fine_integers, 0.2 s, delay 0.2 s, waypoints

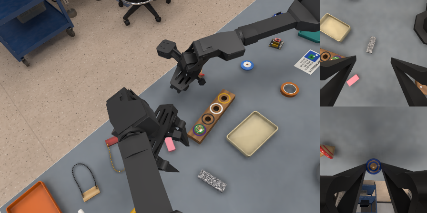R 500 -15 893, 37 2 -93, -7 100 -1, 28. L 328 223 1000, -48 -11 -87, -26 97 2, 66. Camera 175 365 1541, 42 -35 -84, -78 -61 -14
49991,-1511,89337,-971,27587,68,2798,32754,22330,100018,3504,-26002,635,6589

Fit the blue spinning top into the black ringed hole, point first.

45246,661,93477,928,28047,689,1796,32787,22296,100009,3503,-26111,592,6589
